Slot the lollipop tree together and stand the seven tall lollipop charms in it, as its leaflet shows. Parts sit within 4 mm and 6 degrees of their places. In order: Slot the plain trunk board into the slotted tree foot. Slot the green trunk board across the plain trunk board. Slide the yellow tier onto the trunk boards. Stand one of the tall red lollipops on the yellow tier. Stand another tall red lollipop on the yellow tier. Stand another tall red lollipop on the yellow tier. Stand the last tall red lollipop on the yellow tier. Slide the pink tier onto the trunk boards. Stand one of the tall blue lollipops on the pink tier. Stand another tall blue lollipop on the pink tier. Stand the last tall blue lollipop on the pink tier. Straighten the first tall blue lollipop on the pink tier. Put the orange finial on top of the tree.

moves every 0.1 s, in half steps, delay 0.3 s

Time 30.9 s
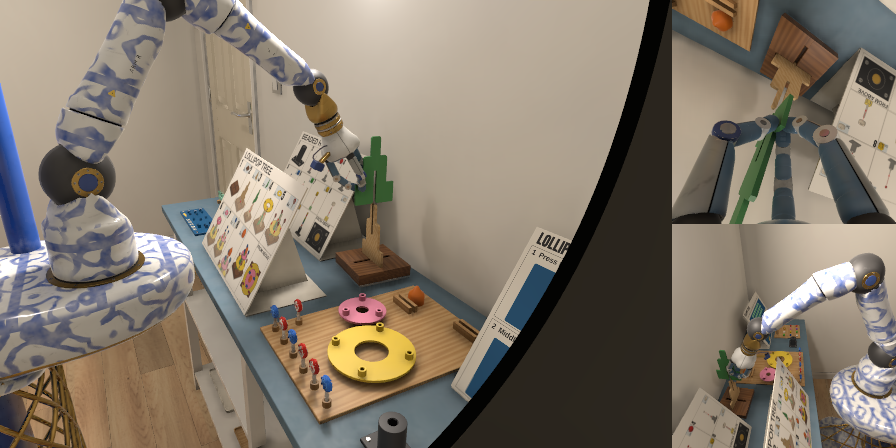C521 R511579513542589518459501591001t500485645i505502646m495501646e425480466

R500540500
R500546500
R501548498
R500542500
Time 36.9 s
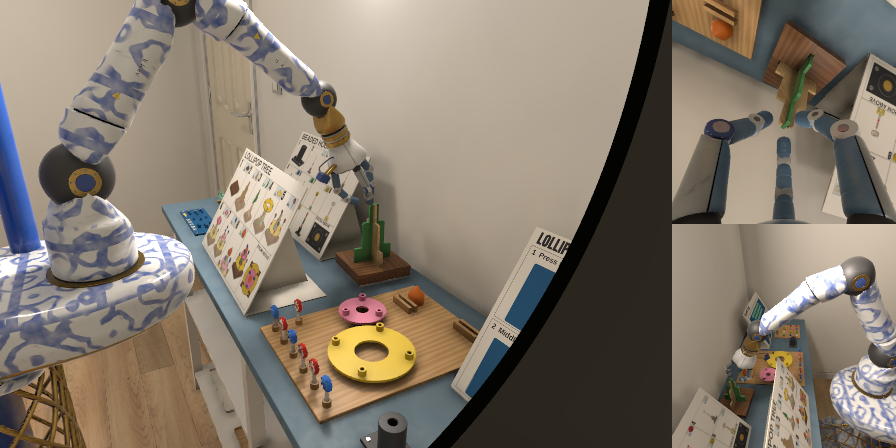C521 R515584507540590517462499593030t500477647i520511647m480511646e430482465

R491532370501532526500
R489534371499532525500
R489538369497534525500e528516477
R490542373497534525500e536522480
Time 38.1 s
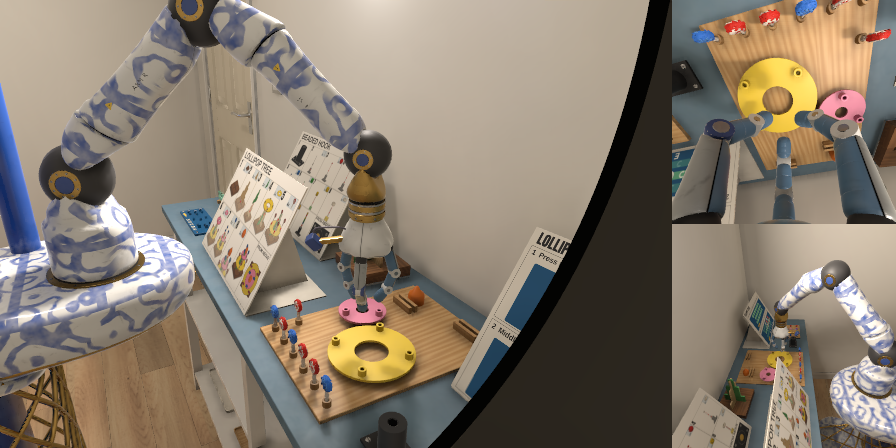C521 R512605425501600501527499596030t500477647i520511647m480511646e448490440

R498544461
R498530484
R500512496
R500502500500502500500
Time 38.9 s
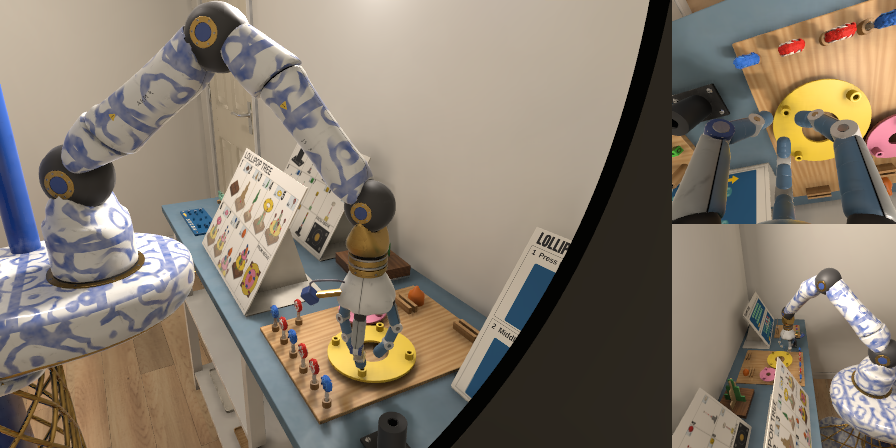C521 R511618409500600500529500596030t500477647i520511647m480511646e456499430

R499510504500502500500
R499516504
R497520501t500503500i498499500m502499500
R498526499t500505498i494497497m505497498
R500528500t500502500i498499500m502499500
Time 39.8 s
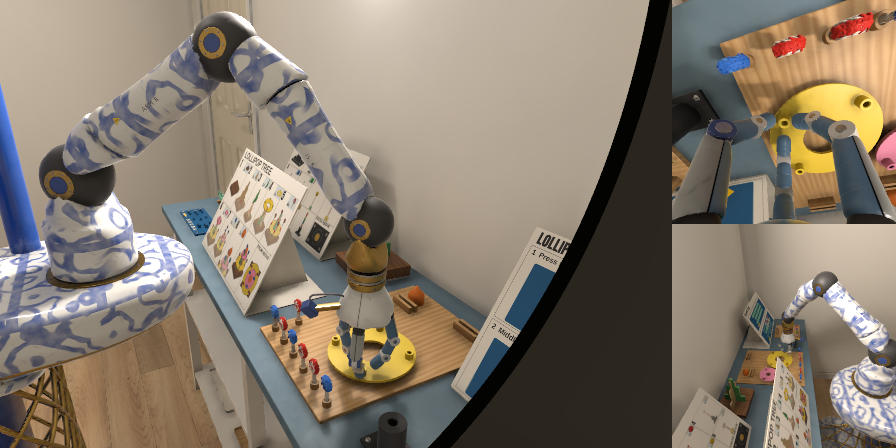C521 R511625409500600500530500595023t500480646i517510646m483510646e459502430

Rt500503500i497498500m502499500
Rt500506500i495497500m504498500
hold
Rt500506500i495497500m504498500
Rt500506500i495497500m504498500
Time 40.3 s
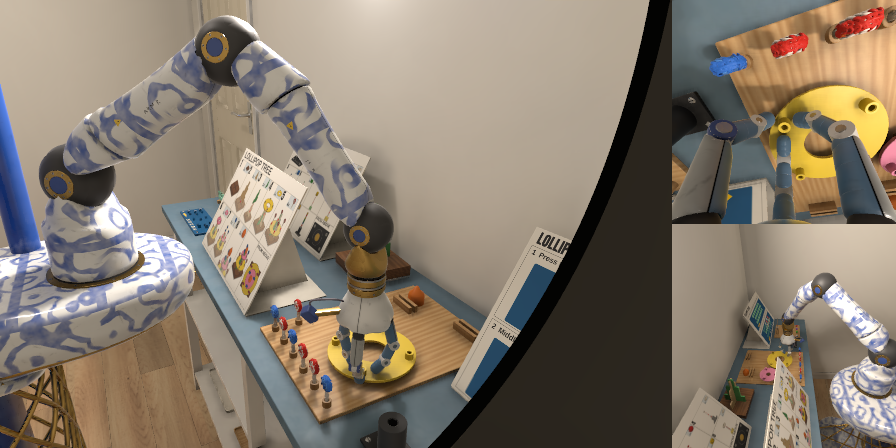C521 R511627409500600500530500595025t500479647i518510647m482510646e460504429

Rt500501499i499499499m504498500
Rt500500499m504498500
Rt500507497i491495496m506496497
Rt500520490i477486485m519489486
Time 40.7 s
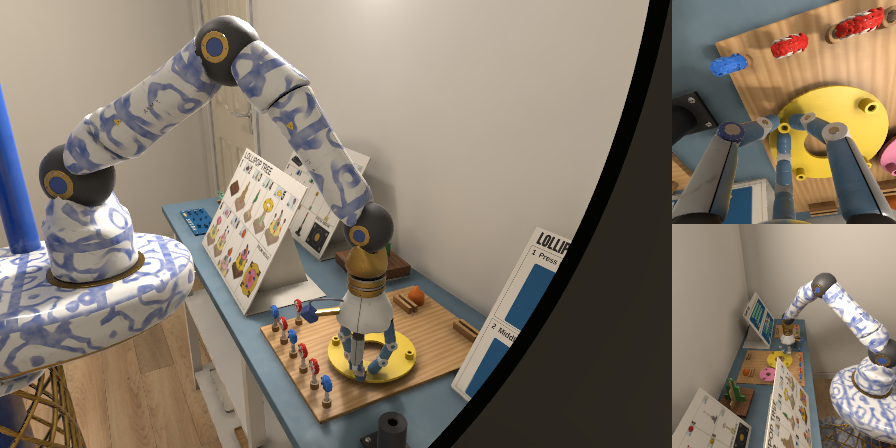C521 R511627409500600500530500595013t500486647i513507648m487508647e460503429

Rt500525486i470483479m526485480
hold
Rm524485481
Ri473482478
Ri473481479m525486481
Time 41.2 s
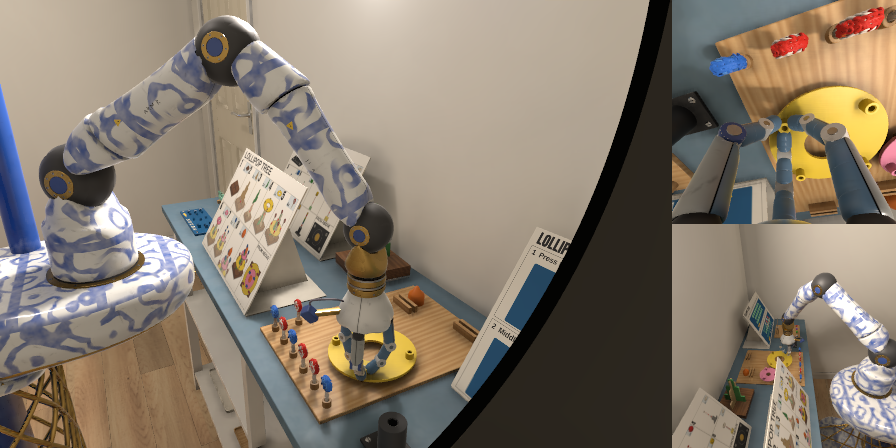C521 R511627409500600500530500595009t500488646i511507647m490506646e460504429

hold
R500498500
R499484502
R500468504
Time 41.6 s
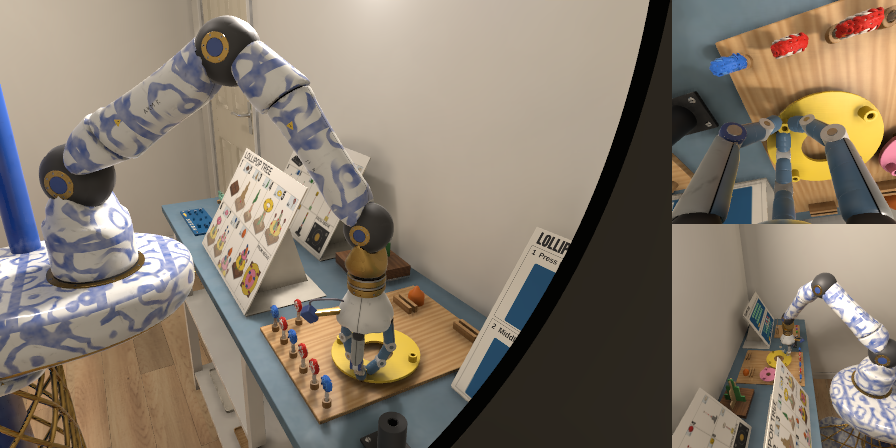C521 R511627409500600500530500595008t500488646i510508647m489505646e460504429

R501452520e482472525
R501442541500502500500i474480478m525487481
R504434572t500525484i471478474m528485477
R504428598502502501500t500528481i468477470m531484473
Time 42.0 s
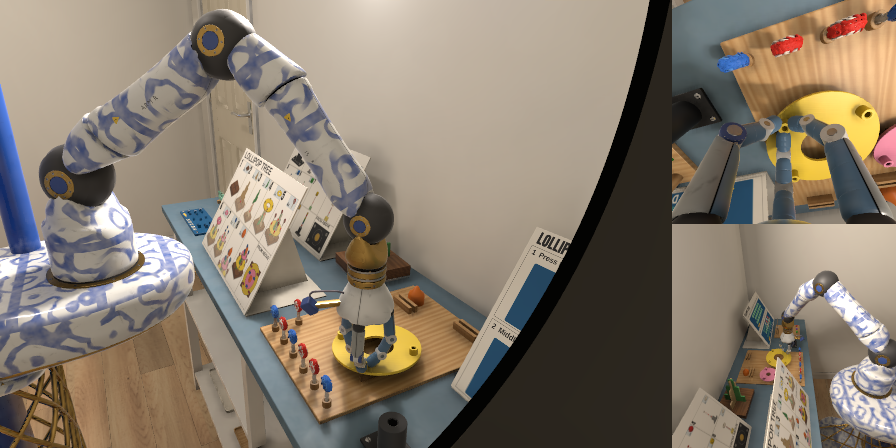C521 R511622410500600500530500595008t500488646i510508647m489506646e459501430

R505428614502502501500t500530479i465476466m534482470
R506432616502502501500
R507434619502504501500m533482471
R507434619
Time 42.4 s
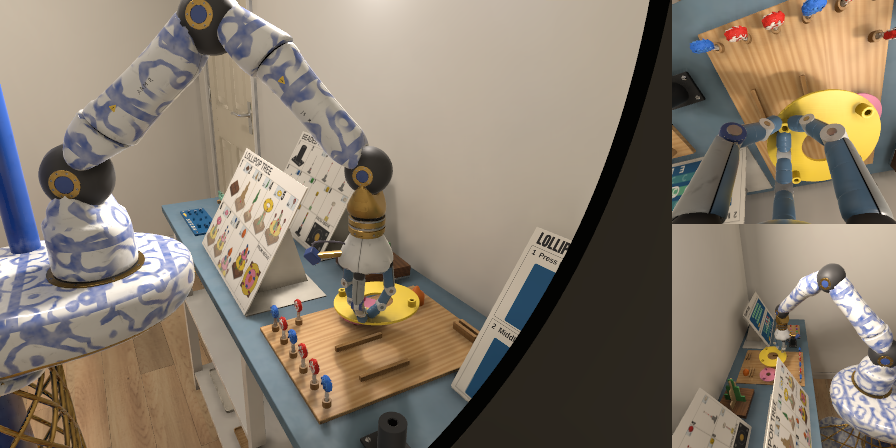C521 R511607427500600500531500595008t500489646i510507647m490506645e452493440

R507436619503502499500
R507438619503502499500
R507442623502502501500
R507450625502502501500i465475466
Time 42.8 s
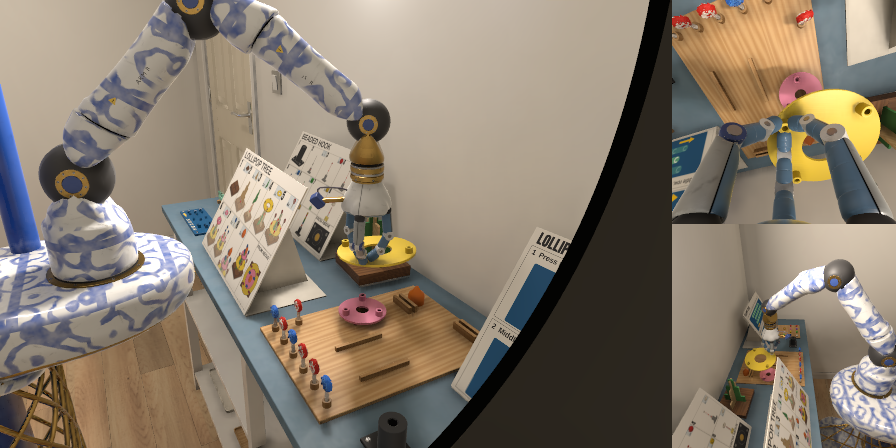C521 R513593453501600501533499594008t500489646i510507647m490506645e444487451

R508466628503504499500
R505482623
R505502597e508528546
R504522566503500499500
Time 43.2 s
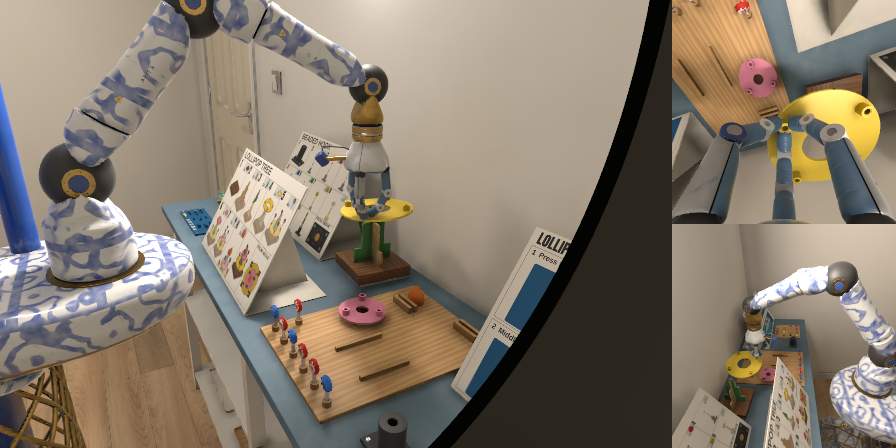C521 R514581480501600502535498594008t500489646i511507647m490506645e440487460

R502540533
R501552509
R500552500
R501546498
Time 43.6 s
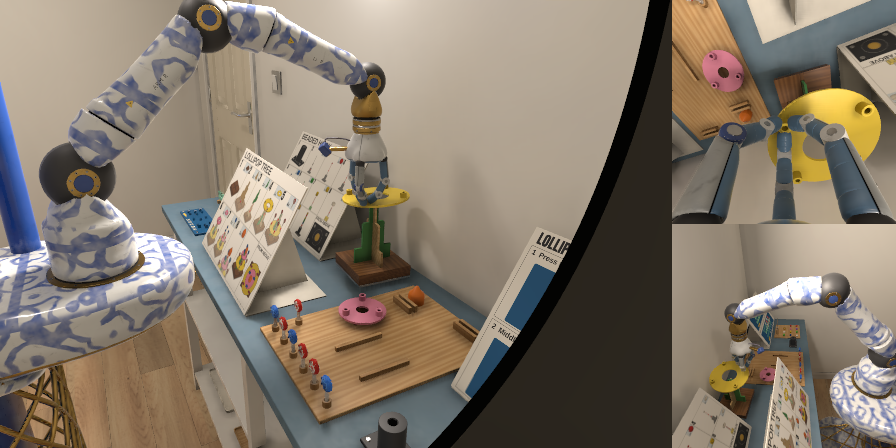C521 R514583499501600502536497593008t500489646i511507647m490506645e442493469

R501526498
Rt500527482i468475468m530483474
Rt500522487i474478477m524487482
hold
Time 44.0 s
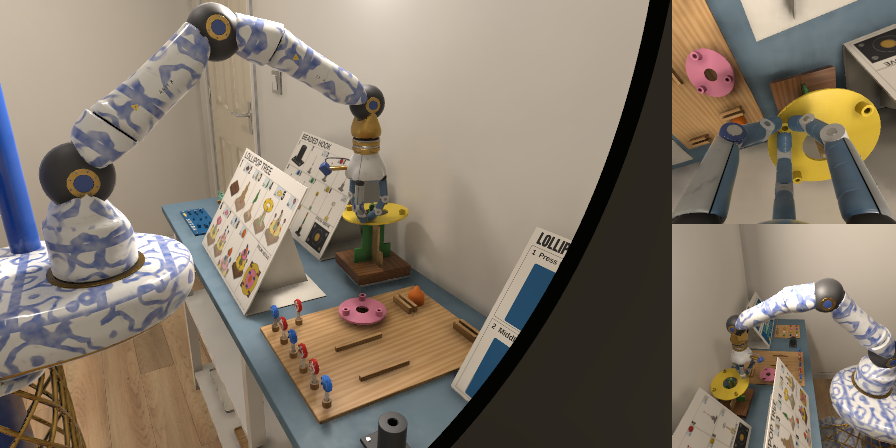C521 R515594499501600503536497593008t500489646i511507647m490506645e444496471

Rm524487483
hold
hold
R501502498503498508500
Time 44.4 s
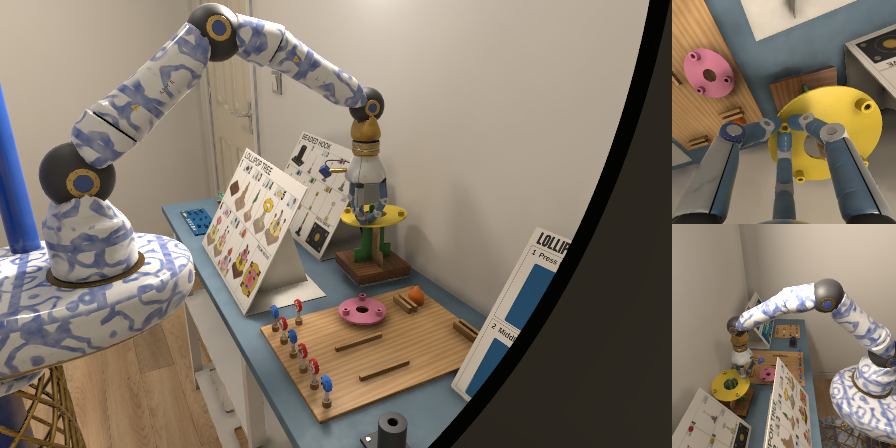C521 R515594499502600503536497593008t500488646i512506647m491506645e445497471

R503506497506494513500
R503510497506494511500
R501512498
R500510500t501522487i472480476m522486483
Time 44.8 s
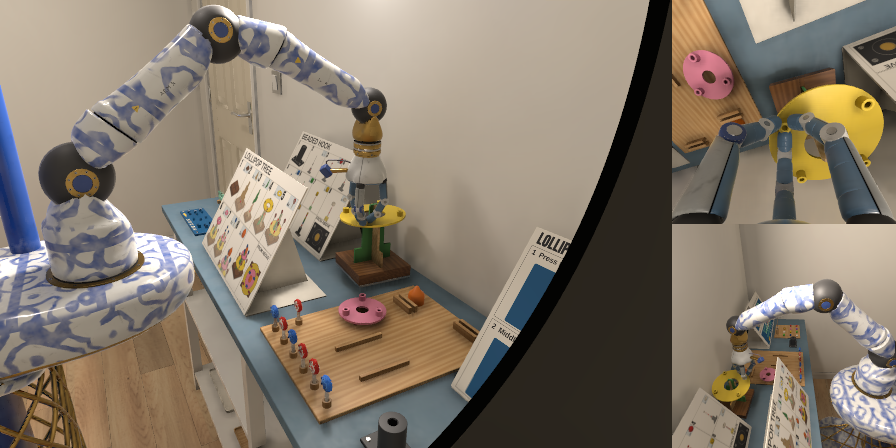C521 R514594499500600504536497593008t500488646i512506647m491507645e446497471

R500512500
R500514500
R498516499
R498520499
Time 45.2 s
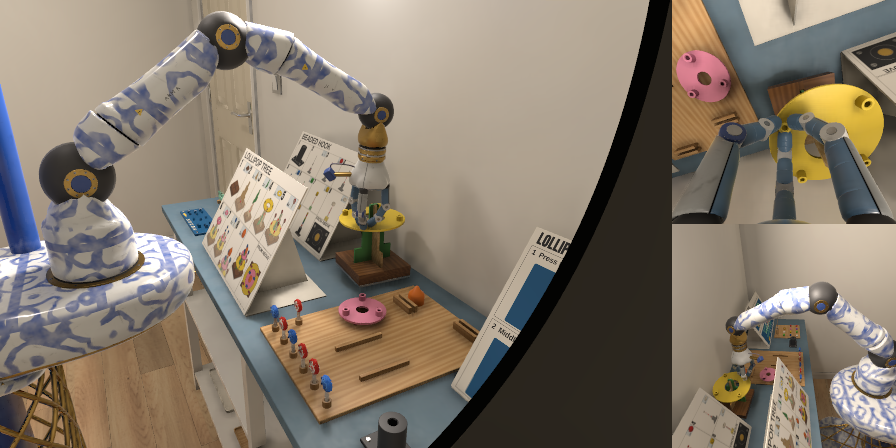C521 R515597499494600506533496594008t500488646i512506647m491506645e449500470

R500528500
R502534501
R500536500
R500536500
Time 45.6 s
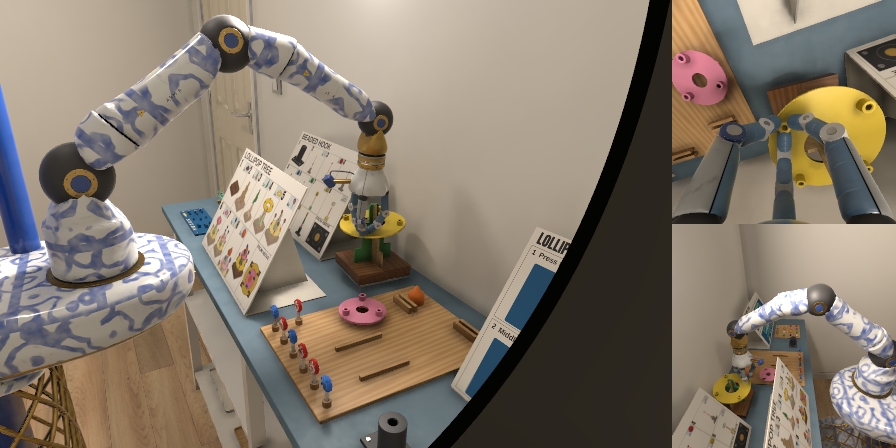C521 R515601499494600506534496594008t500488647i512506647m491506645e450501470

R500532500t501523486m522487484
R500528500
R498520499t501523486
R498514499t501523486i472480476
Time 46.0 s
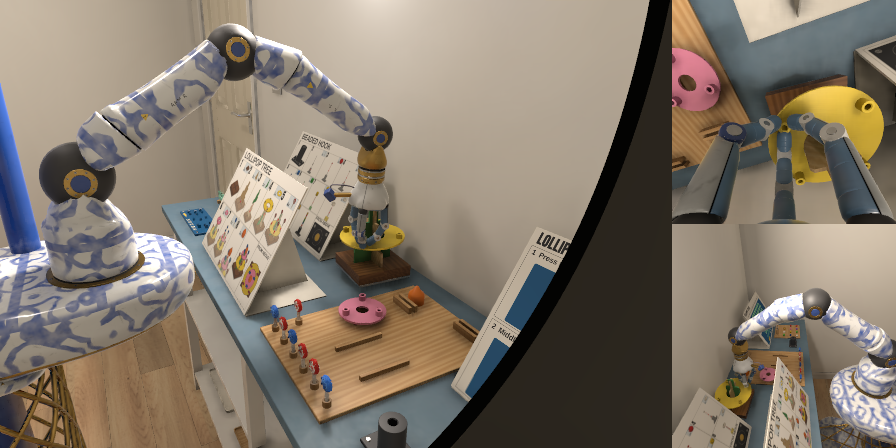C521 R515609499494600506534496594008t500488647i512506647m491506645e452505471

R500508500t501523486
Rt501523486
R500500500t501523486m521486484
Rt501523486
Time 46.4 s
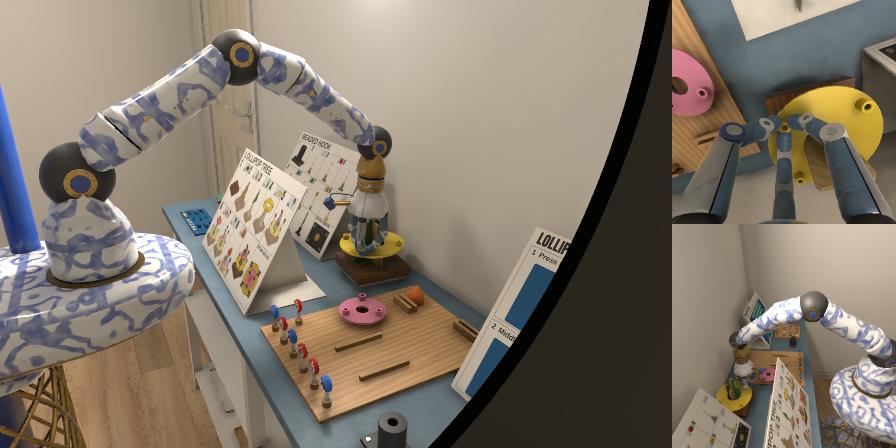C521 R515613499494600506534496594008t500488647i512506647m490506645e453507472

Rt501523487
Rt501523487m521487485
R500498500499500502500t501518490i477484483m517490489
Rt500506497i492494496m506496497
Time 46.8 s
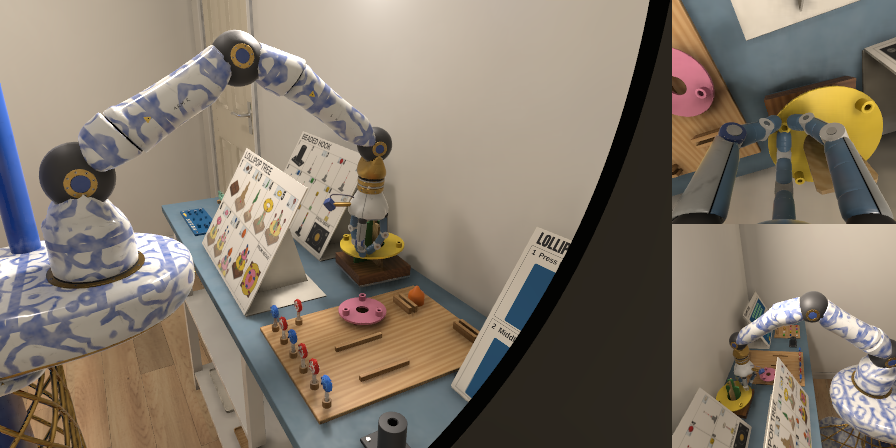C521 R515614499494600506534496594008t500488647i511506647m490506645e454507472

R500500500t500499500i501500500m500501500
Ri501500500m499501500
Rt500499499i501500499m499501499
hold
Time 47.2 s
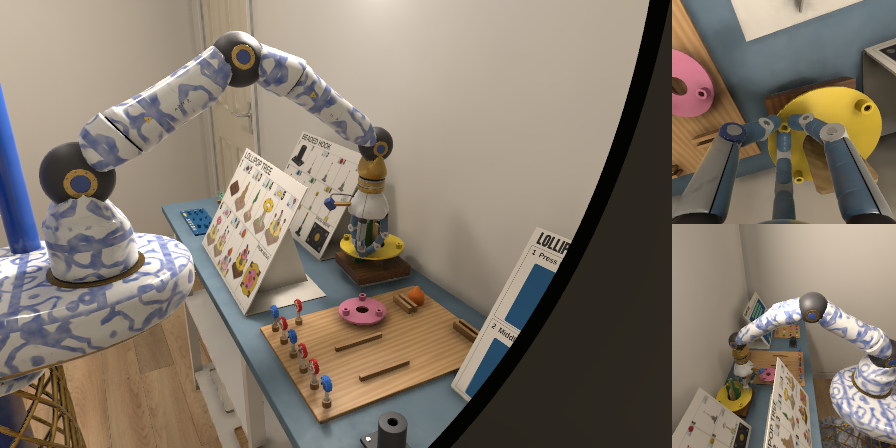C521 R515614499494600506534497594010t500487647i512507648m490506646e454508472

Rt500499499i501500499m499500499
Rt500498500i502501500m498501500
R500498500t500497500i503501500m498501500
R500496500t500496500i503502500m497502501
R500494500m497502501
Rt500497500i502502500m497502501
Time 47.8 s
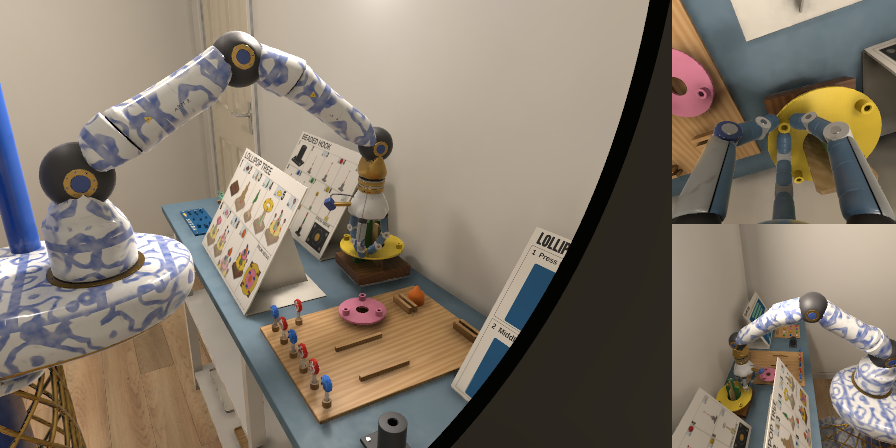C521 R515614499494600506534497594015t500484646i514508647m487507645e454508472

R500496500m497502501
hold
hold
hold
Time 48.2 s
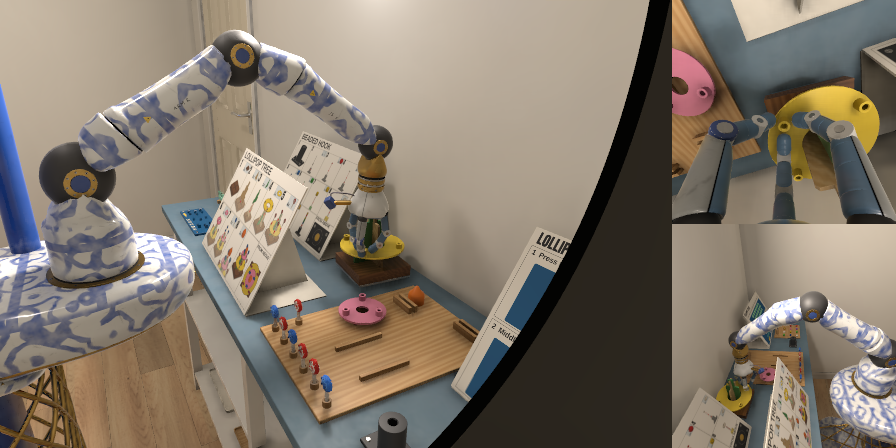C521 R515613499494600506534497594022t500480646i517510647m484509646e454507472

R501484498t500499500i501501499m498501500
R500466496
R493450486501506498500
R488438471501512498500i501500500
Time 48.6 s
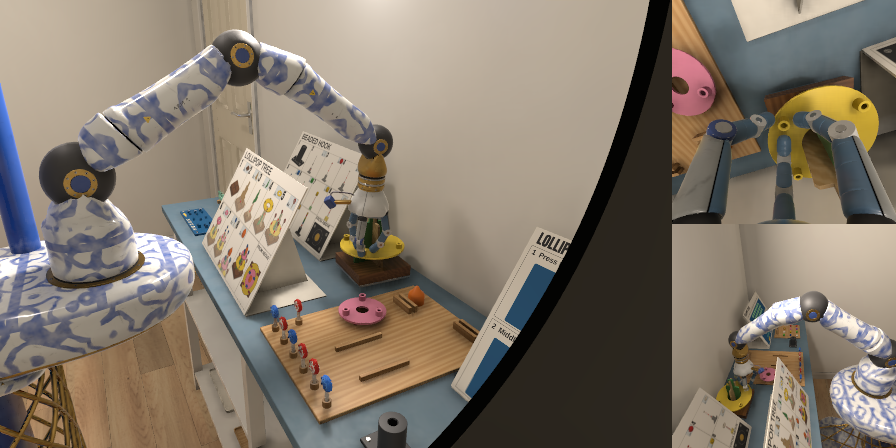C521 R515613499494600506534497594025t500479646i518510647m482510646e454507472

R480420447499520497500e453436477
R469410426498528495500
R452420408500534494500
R442444396500540494500
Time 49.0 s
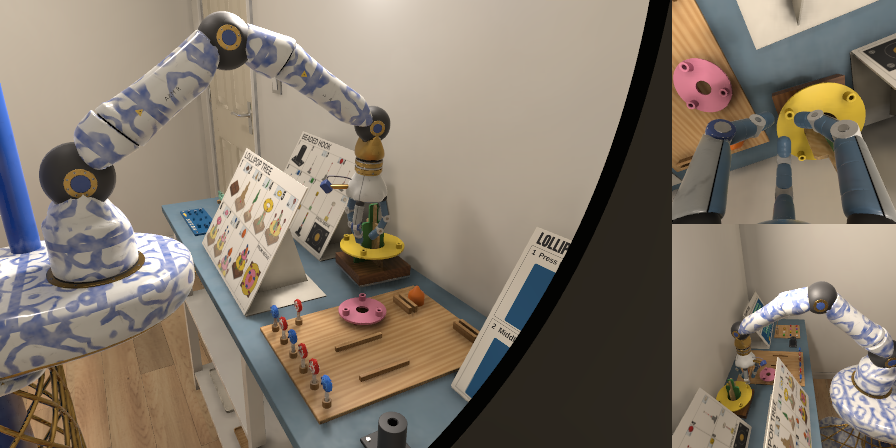C521 R513601494496600506539496592028t500478646i519511646m481511646e449500469

R437488393500544494500
R431530397500544494500
R427564413501540496500
R425584429501536496500
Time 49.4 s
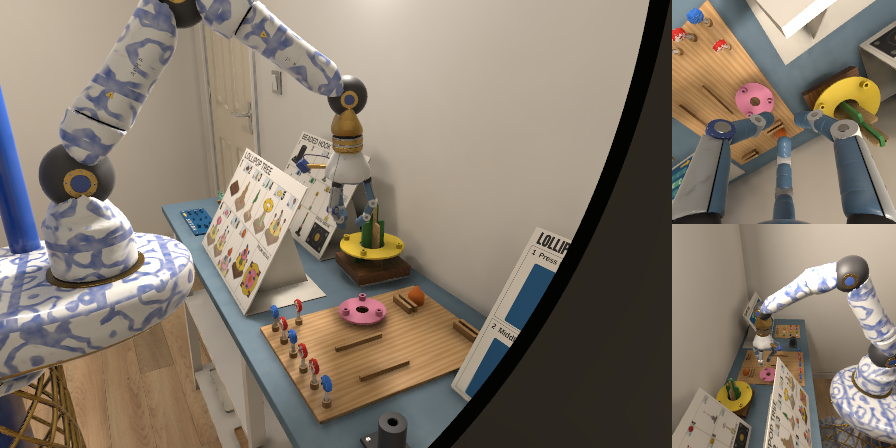C521 R503586474504600507562492578028t500478646i519511646m481511646e434483459

R430592449501532496500
R440586466501526496500
R461568478501516496500
R480546490501508498500
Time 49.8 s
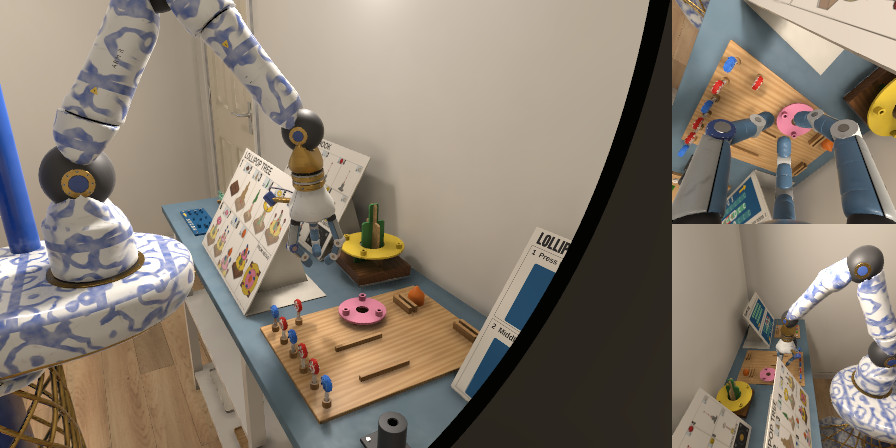C521 R488601456510599507582488556028t500478646i519511646m481511646e428477452

R493522497
hold
hold
hold
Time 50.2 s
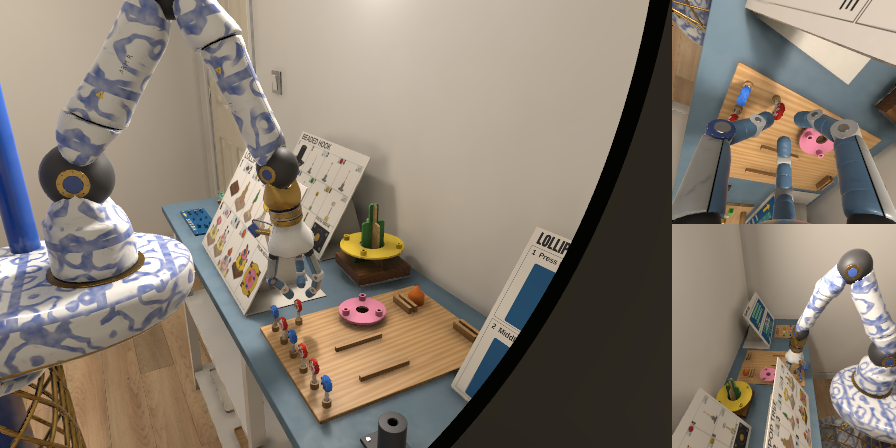C521 R480614452512599507587486547028t500478646i519511646m481511646e434480449

hold
R498508499
R498518499t500502500i498499500m502499500
R498526499t500502499i497499499m503498499
R499526502500502500500t500504498i496498498m505497498
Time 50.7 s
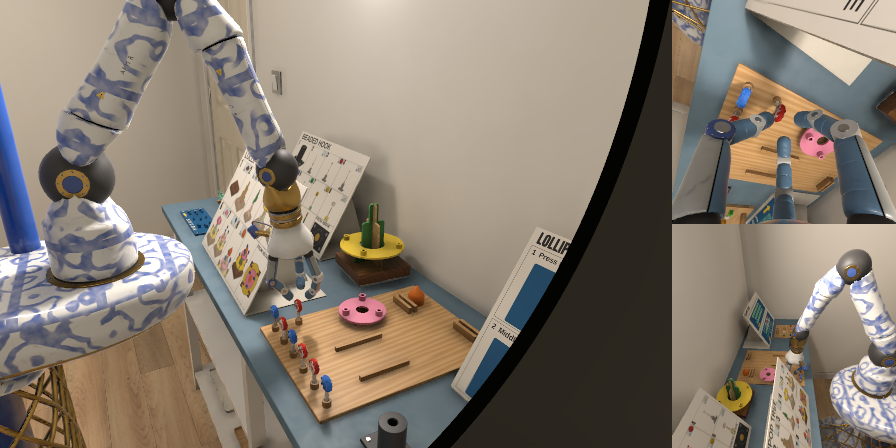C521 R480615452512599507587486547028t500478646i519511646m481511646e434480449

R497522501t500501500i499500500m501500500
R500516500500500500500t500502500i497498499m503498499
R500510500
Rt500499501i501500501m499500501
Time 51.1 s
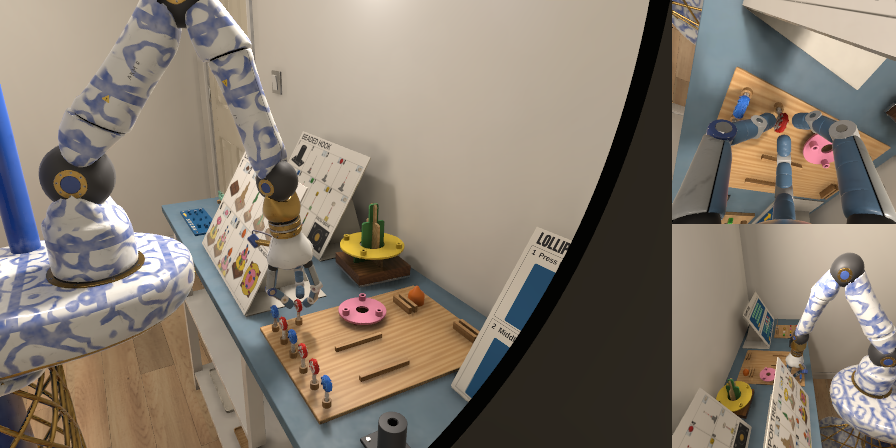C521 R480620452512599506587486546021t500481645i516509645m484509645e439483448

R500498500
Rt500501501i501500502m500500502
Rt500505500i497499501m503498501
R500500500i496498500m504498500
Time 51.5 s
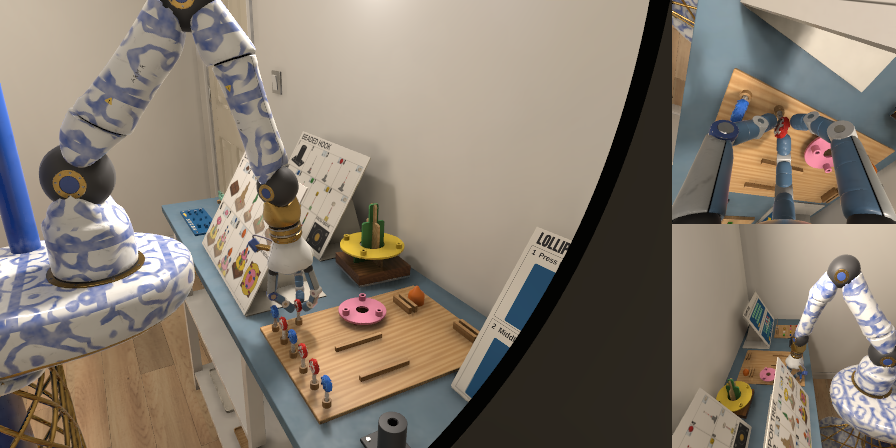C521 R480622452512599507587486547020t500482646i515509645m485509646e441485447

Rt500505500i495497500m505497500
Ri495497500
Rt500502499i497498498m504498498
Rt500504497i495497496m506497496
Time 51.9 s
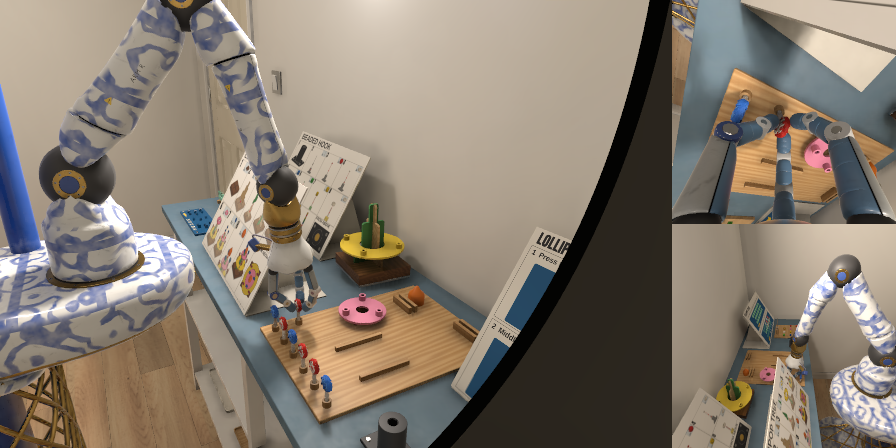C521 R480622452512599507587486547015t500485647i514508647m486508647e441484447

hold
Ri496498498m505497497
Rt500503499m504497498
hold
